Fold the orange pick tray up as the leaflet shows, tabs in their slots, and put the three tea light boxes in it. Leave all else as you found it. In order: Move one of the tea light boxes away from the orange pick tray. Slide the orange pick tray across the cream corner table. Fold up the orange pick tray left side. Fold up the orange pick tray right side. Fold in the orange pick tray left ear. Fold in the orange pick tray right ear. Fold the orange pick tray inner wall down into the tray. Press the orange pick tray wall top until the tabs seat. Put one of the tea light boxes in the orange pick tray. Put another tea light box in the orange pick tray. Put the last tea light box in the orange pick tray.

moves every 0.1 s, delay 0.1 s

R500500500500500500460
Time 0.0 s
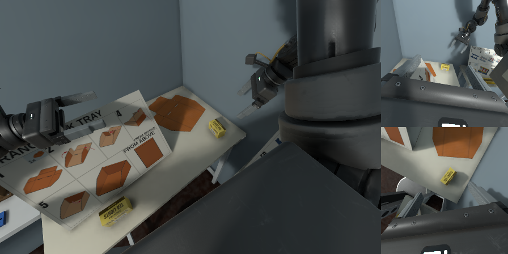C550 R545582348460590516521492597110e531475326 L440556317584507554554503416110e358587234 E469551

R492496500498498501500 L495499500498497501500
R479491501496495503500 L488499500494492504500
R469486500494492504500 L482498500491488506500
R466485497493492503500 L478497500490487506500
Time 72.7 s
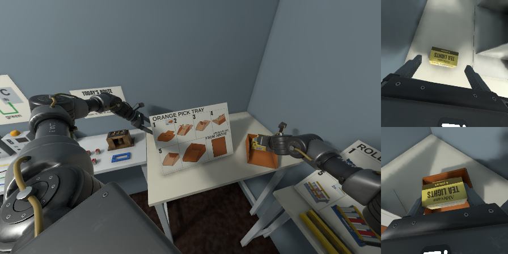C537 R601629387520562576597500474080e601571274 L440633422563575520530500405106e390555347 E538538

R500532500 L514526505500499500500
R500529499 L512521504
R499525498 L510517503
R500517499 L511515503
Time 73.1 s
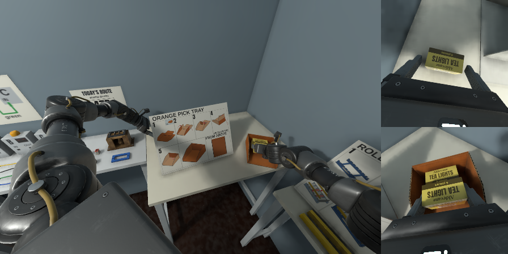C537 R601641386520562576597500474080e598578274 L445642423563575520531500405106e394558350 E538538

R500510499 L511514503
L507509502
L503504500
hold
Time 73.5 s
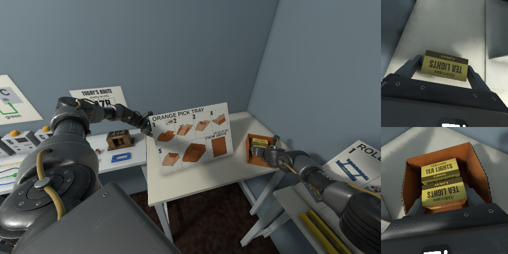C537 R601644386520562576597500474080e596580274 L448646424562575520531500405106e397560352 E538538

R500499500500500500517 L500499499500500500466
hold
hold
hold
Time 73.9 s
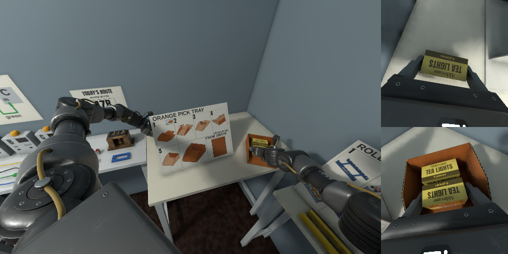C537 R601644387520562576597500474097e596580274 L448646424562575520531500405083e397560352 E538538

hold
hold
R500498498 L501497500
R498486493 L503483500
R497472488 L507468500500499500500
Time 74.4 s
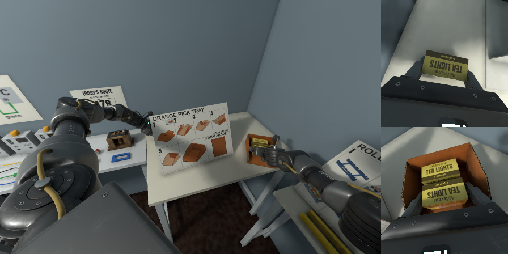C537 R601643386520562576597500474097e598579273 L448645424562575520531500405081e396559352 E538538

R497458485 L518457501500496500500
R500451484 L529453501500494500500
R509447487 L536453502500493500500e499483500
R520446489 L538455503500493500500e503483503
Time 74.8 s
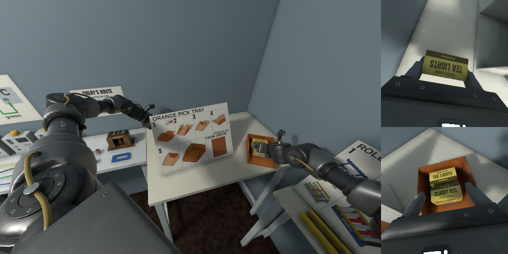C537 R600627381521561576597500474097e610568269 L456629425561575524536500407081e394553351 E538538

R529447491 L539455503500492500500
R535449491 L540454503500492500500
R537451490 L540453502500492500500
R538451490 L539454503500493500500
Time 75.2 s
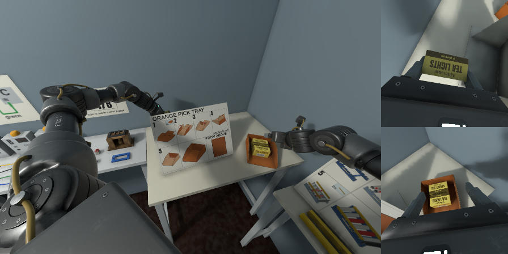C537 R612606377521561576597500474097e618556263 L471611426558575531546500411081e398547353 E538538

R538450491 L540454503500492500500
R537451491 L540455502500492500500
R535454491 L540456500500492500500e527476511
R531458492 L541457498500491500500e530473510
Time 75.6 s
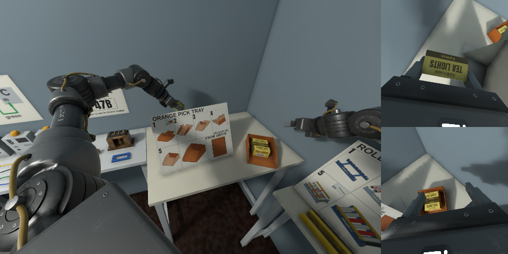C537 R627587373520562576597500474097e622544258 L487593427555575537556500417081e408539357 E538538

R519474495 L542460495500490500500e532473509
R507489498 L545463492500488500500
L547467487500487500500
L547473482500486500500
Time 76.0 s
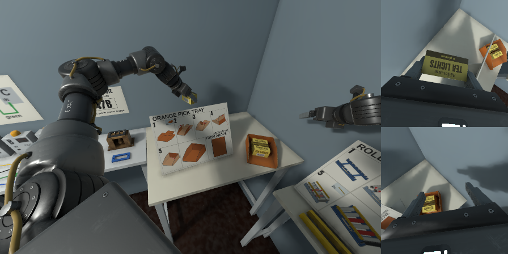C537 R633578371520562576597500474097e623540257 L504578425549575544568500426081e422529361 E538538

L547479476500485500500
L547486471500484500500
L547493467500484500500e556476500
L546499466500484501500e560476496
